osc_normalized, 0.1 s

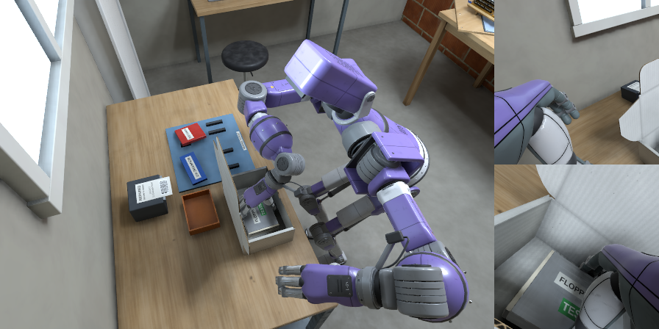R 451 171 21, 1 1 -100, 99 12 1, 96, tips 15 -12 123, 21 105 124, 4 103 125, -12 103 121. L 429 480 298, 19 -40 -90, -96 11 -26, 66, tips 15 -7 125, 21 -87 125, 4 -87 125, -12 -88 122. Base. Camera 569 674 938, -11 -61 -79, -98 20 -2

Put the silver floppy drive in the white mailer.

[0.000, 0.000, 0.000, 0.000, 0.000, 0.000, -1.00, 0.000, -0.033, -0.010, 0.000, 0.019, -0.007, 0.001, 0.014, 0.000, 0.000, 0.010, 0.000, 0.000, 0.000, 0.000, 0.000, 0.000, 0.000, -0.37, 0.000, 0.000, 0.000, 0.000, 0.000, 0.000, 0.000, 0.000, 0.000, 0.000, 0.000, 0.000, 0.000, 0.000, 0.000]
